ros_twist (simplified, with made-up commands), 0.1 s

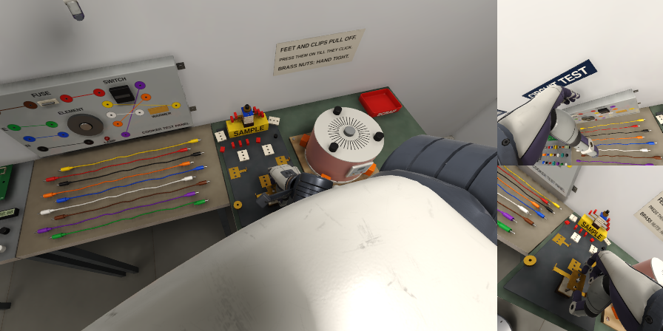R 300 -266 857, -1 7 -100, 95 -31 -3, 23, tips 16 21 107, 17 73 107, 6 45 62, -10 43 56, -22 42 51. L 624 -35 1322, 0 0 -100, -100 0 0, 96, tips 15 12 123, 21 -106 124, 4 -106 125, -13 -107 122, -28 -104 102. Base. Head -34 60. Camera 105 -37 1520, 41 -28 -87, -56 -83 0

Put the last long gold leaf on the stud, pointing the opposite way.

right_twist: {linear: {x: 0.001, y: 0.000, z: -0.018}, angular: {x: 0.00, y: 0.00, z: 0.00}}
right_gripper: {position: 0.008}
right_thumb: {thumb_x: 0.000, thumb_y: 0.000, thumb_z: 0.000}
right_index: {index_x: 0.000, index_y: 0.000, index_z: 0.000}
right_middle: {middle_x: 0.000, middle_y: 0.000, middle_z: 0.000}
right_ring: {ring_x: 0.000, ring_y: 0.000, ring_z: 0.000}
right_little: {little_x: 0.000, little_y: 0.000, little_z: 0.000}
left_twist: {linear: {x: 0.000, y: 0.000, z: 0.000}, angular: {x: 0.00, y: 0.00, z: 0.00}}
left_gripper: {position: 0.096}
left_thumb: {thumb_x: 0.000, thumb_y: 0.000, thumb_z: 0.000}
left_index: {index_x: 0.000, index_y: 0.000, index_z: 0.000}
left_middle: {middle_x: 0.000, middle_y: 0.000, middle_z: 0.000}
left_ring: {ring_x: 0.000, ring_y: 0.000, ring_z: 0.000}
left_little: {little_x: 0.000, little_y: 0.000, little_z: 0.000}
cmd_vel: {linear: {x: 0.000, y: 0.000}, angular: {z: 0.00}}
head: {pan: 0.00, tilt: 0.00}
